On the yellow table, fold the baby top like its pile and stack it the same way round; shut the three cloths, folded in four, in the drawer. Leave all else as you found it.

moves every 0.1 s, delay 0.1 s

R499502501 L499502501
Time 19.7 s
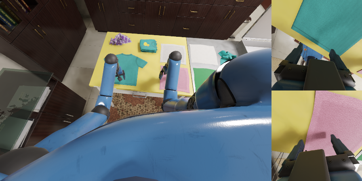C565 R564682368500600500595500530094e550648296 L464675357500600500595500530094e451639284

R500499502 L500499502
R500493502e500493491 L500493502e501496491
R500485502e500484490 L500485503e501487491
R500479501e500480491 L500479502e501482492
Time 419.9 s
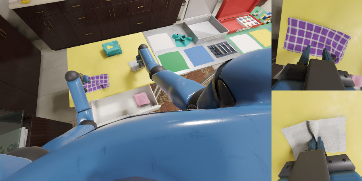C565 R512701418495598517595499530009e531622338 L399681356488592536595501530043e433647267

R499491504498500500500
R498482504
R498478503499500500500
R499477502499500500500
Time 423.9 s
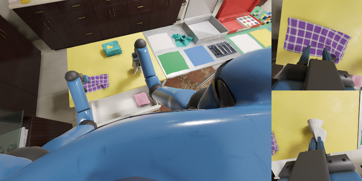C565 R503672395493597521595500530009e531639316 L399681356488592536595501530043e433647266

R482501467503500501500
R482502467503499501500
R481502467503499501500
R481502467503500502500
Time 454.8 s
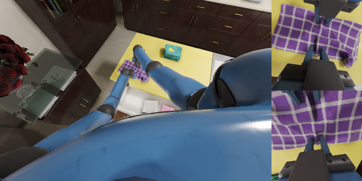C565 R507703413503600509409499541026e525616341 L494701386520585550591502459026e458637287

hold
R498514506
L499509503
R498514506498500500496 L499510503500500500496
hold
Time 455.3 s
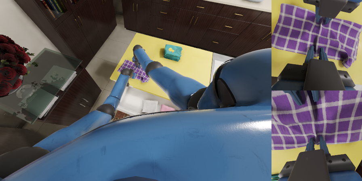C565 R507703413503600509409499541022e525617341 L494701386520585550591503459021e458637287

R498513506499500500496 L499510503499500501496
hold
R498514505 L499509502
hold
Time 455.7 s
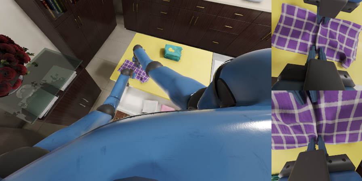C565 R507703412503600509409499541014e525617341 L494701386520584550591503459014e458637287

R498514505499500500496 L499510502499500500496
hold
R498514506499500500497 L500510503499500501497
L500510503
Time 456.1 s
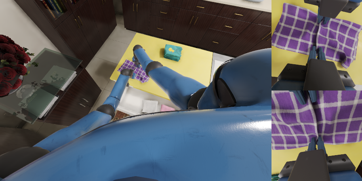C565 R507703412503600509409499541011e525617341 L494701386520584550591503459011e458637287

R498513507499501500497 L500510503499500500497
hold
hold
hold
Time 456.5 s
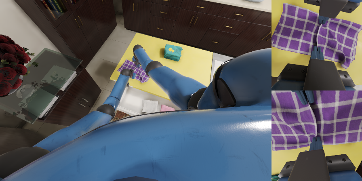C565 R507703412503600508409499542002e525616341 L494701386520584550591503460002e458637287

L500509502
hold
L500510503
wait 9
L500509502
hold
L500510503
hold
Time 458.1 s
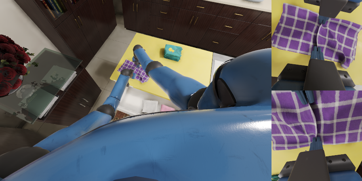C565 R507703412503600508409499542002e525616341 L494701386520584550591503460002e458637286

hold
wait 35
R499510508 L500506504495501502500
R500507509 L501503506492501503500
R501508512498500499500 L503502511492501503500
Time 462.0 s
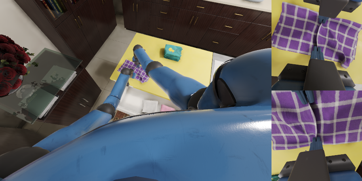C565 R507703412503600508409499542002e525616341 L494701386519586547591503459002e458636287

R501510512498499500500 L505503514493500502500
R500509510 L504503510496500501500
hold
L501503503
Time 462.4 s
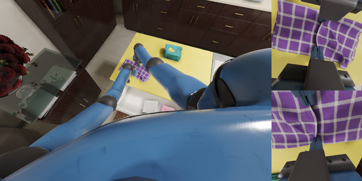C565 R508702414502600508409499541002e525613343 L495701388516590540591502458002e461629295

hold
hold
hold
R499512506
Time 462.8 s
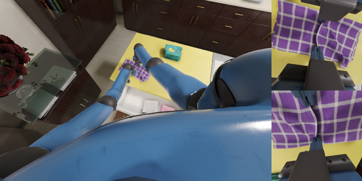C565 R508702414502600508409499541002e525613344 L495701389516590540591502458002e461629296

R499511505
R495505516501501500500
R499514501498500499500
R497509510499500500500
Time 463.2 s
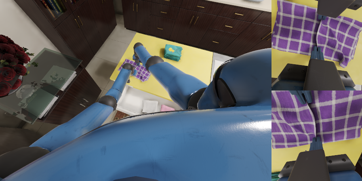C565 R507700417502599511409497542002e525611345 L495701389516590540591502458002e461629296

R501518498496500499500
R497507512499500500500
R501518498497500499500
R499514503
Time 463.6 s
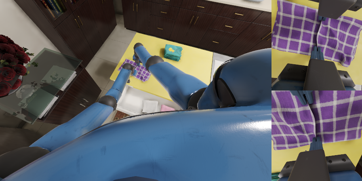C565 R507700417502599510409497541002e525611345 L495701389516590540591502458002e461629296

R500516499
R493499522502500501500
R499513503498500500500
R500518500
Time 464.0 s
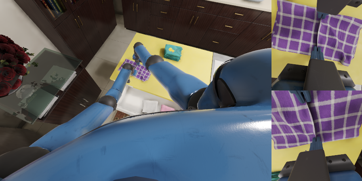C565 R507699418501599511409496541002e525610345 L495701389516590540591502458002e461629296

R501519497
R499512505
R499514503
R495508514500500500500
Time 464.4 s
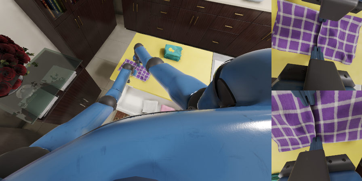C565 R508702414502600508409498541002e525612344 L495701389516590540591502458002e461629296

R498513507498500500500
R499515503497500503500
R499513503498500508500
R498505507501500513500 L501505503
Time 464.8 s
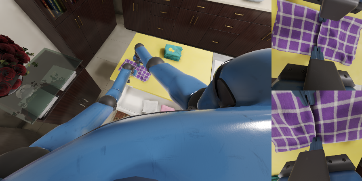C565 R508702415498600508409495542002e526612344 L496701389516590540591502458002e461629295

R499504506502500516500
R499504505503499518500 L501505503
R499502506503499517500
R499503506503500513500 L501506504500500500500
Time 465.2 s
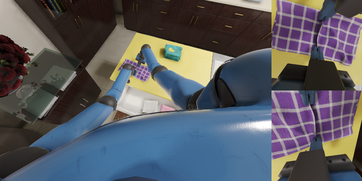C565 R508701415474596512413471540002e533622338 L495701389516590540591502458002e461629296

R499503506502500509500
R499504505500500505500
L500505503500500500500
hold
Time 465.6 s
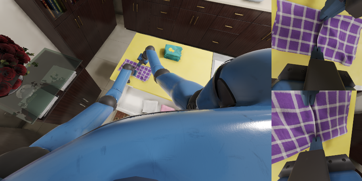C565 R508701415463592514417461539002e538626335 L496702389516590540591502458002e461629296

hold
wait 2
R499504504
R499504503
hold
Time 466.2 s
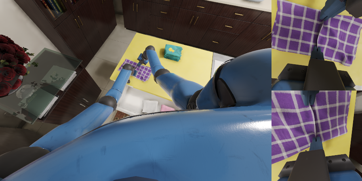C565 R508701415463592514417461540002e538626335 L495702389516590541591502458002e461630295

hold
hold
L501505503500500500510
L501505503500500500507
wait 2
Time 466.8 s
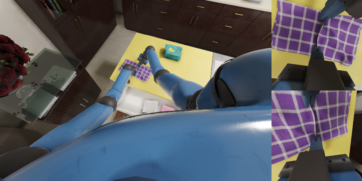C565 R508701414463592514417461540002e538626334 L496702389516590541591502459002e461630295

L501505504499500500497
hold
L500505503500500500506
hold
